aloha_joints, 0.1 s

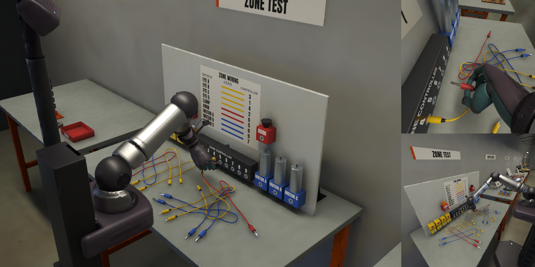R joints -7 67 39 76 102 -74 6, 625 179 85, 49 9 -86, -21 -95 -22, 3, tips 17 33 106, 19 57 109, 6 45 63, -10 43 56, -22 41 51. Torso joints 797. Base. Camera -452 -1072 1077, 56 69 -45, 77 -64 -2
[-0.121, 1.177, 0.676, 1.332, 1.779, -1.285, 0.113, 0.03, 0.017, 0.033, 0.106, 0.019, 0.057, 0.109, 0.006, 0.045, 0.063, -0.010, 0.043, 0.056, -0.022, 0.041, 0.051, 0.797, 0.000, 0.000, 0.000]

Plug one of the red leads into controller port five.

[-0.156, 1.248, 0.670, 1.258, 1.695, -1.187, 0.004, 0.00, 0.019, 0.053, 0.093, 0.023, 0.034, 0.091, 0.006, 0.045, 0.063, -0.011, 0.042, 0.056, -0.022, 0.042, 0.051, 0.797, 0.000, 0.000, 0.000]
